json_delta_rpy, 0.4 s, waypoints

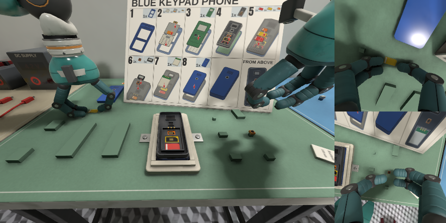R 422 -93 78, 31 12 -94, 49 -87 5, 12, tips 0 -15 129, 12 14 131, -12 14 131. L 392 298 -1, 0 0 -100, 58 -82 0, 27, tips 0 22 129, 12 -21 130, -12 -21 130. Base. Head 17 34. Camera 192 25 188, 79 24 -56, 29 -96 0

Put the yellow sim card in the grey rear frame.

{"right": {"position": {"x": 0.6, "y": 0.3, "z": 0.1}, "thumb": {"thumb_x": 0.0, "thumb_y": 0.0, "thumb_z": 0.3}, "index": {"index_x": 0.0, "index_y": -0.1, "index_z": 0.3}, "middle": {"middle_x": 0.0, "middle_y": 0.3, "middle_z": 0.1}}, "left": {"position": {"x": -0.3, "y": -0.1, "z": -1.9}, "rotation": {"roll": -0.1, "pitch": 0.1, "yaw": 0.0}, "grip": 0.13, "thumb": {"thumb_x": 0.0, "thumb_y": -4.5, "thumb_z": 0.0}, "index": {"index_x": 0.0, "index_y": 5.8, "index_z": -0.1}, "middle": {"middle_x": 0.0, "middle_y": 6.7, "middle_z": -0.1}}, "base": {"forward": 0.0, "left": -0.1, "turn_left": 0.0}}
